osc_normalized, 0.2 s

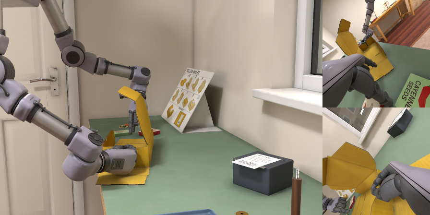R 354 -79 864, 11 99 -2, 97 -11 -21, 0, tips 15 41 123, 21 48 123, 5 45 63, -12 43 56, -28 40 51. L 383 316 835, -1 -14 -99, 11 98 -14, 63, tips 24 4 126, 26 -105 124, 5 -44 79, -11 -41 69, -27 -38 66. Base. Camera 366 -1242 1180, 8 98 -16, 100 -9 -1

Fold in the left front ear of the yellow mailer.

[0.000, 0.000, 0.000, 0.000, 0.000, 0.000, 1.00, -0.008, -0.009, -0.002, 0.000, 0.008, -0.002, 0.000, 0.000, 0.000, 0.000, 0.000, 0.000, 0.000, 0.000, 0.000, 0.000, 0.000, 0.000, 0.000, 0.000, 0.000, -0.45, -0.008, -0.017, 0.000, 0.000, 0.000, 0.000, 0.000, 0.000, -0.019, 0.000, 0.000, 0.000, 0.000, -0.007, -0.026, 0.000, 0.000, 0.000]
